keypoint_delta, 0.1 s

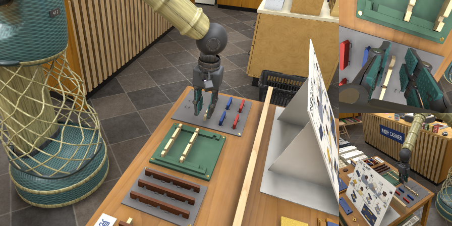R 121 515 746, 1 100 0, -92 1 38, 28. Camera 575, 1 58 81, 100 -2 0

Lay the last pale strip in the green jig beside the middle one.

R520502547500501499500501499
